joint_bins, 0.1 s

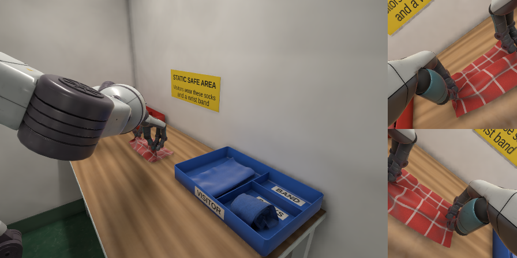R joints 62 40 -82 101 28 -62 66, 669 -88 58, -1 0 -100, 99 12 -1, 0, tips 22 49 153, 32 64 154, 7 62 155. L joints 29 23 -34 103 13 -77 34, 664 102 59, -1 0 -100, -100 6 1, 0, tips 20 -51 153, 29 -62 155, 5 -62 155. Torso joints 570. Base. Camera 294 -886 477, 56 75 -36, 80 -59 1

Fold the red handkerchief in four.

128 127 128 124 130 131 125 0 128 128 128 128 128 128 128 128 128 129 128 128 125 128 130 127 1 128 128 128 128 128 128 128 128 128 128 128 128 128
